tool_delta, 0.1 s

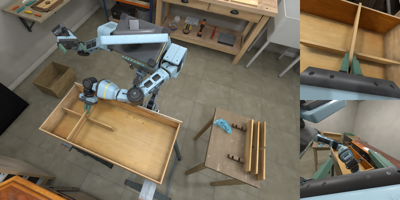R -439 656 732, 65 7 -76, -67 -43 -61, 110. L -414 954 469, -23 77 -59, -93 -1 36, 9. Base. Camera 1093, 2 86 51, 100 -2 0

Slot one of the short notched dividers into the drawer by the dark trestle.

R500500500 L484500519500499500491 B500500500
